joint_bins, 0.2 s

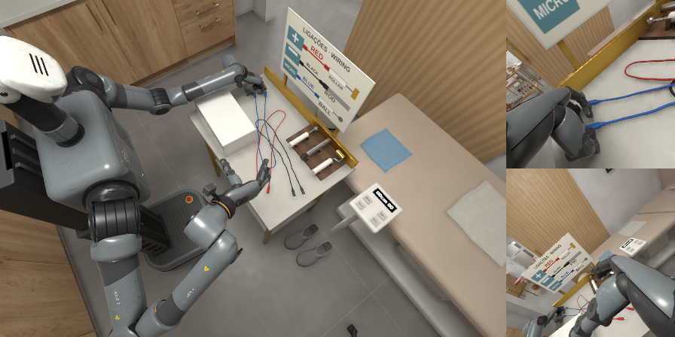R joints -29 53 42 140 -91 53 -104, 410 -218 1185, 36 88 -33, 87 -44 -22, 96, tips 17 -13 122, 29 106 123, 6 107 125, -18 107 121. L joints 32 14 -1 65 21 -61 0, 702 263 811, -4 -10 -99, -99 10 3, 8, tips 18 -29 107, 25 -64 108, 6 -44 75, -13 -40 67. Torso joints 681. Base. Camera 293 -487 1827, 19 35 -92, 88 -47 0

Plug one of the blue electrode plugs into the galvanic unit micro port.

128 128 128 128 128 128 128 255 128 128 128 128 128 128 128 128 128 128 128 128 127 128 128 128 129 131 126 26 128 128 128 128 128 128 128 128 128 128 128 128 128 128 128 128
